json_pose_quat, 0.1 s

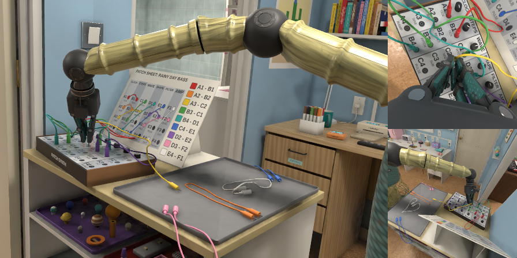R 1006 107 913, 34 -29 -90, -65 -76 0, 6. Base. Camera -20 678 1217, 69 -68 -23, -69 -72 8
{"arm": {"position": [1.006, 0.107, 0.913], "rotation": [0.080, 0.913, -0.339, 0.214], "gripper": 0.006}, "base": [0.000, 0.000, 0.000]}

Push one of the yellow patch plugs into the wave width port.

{"arm": {"position": [1.006, 0.107, 0.901], "rotation": [0.080, 0.914, -0.338, 0.208], "gripper": 0.000}}
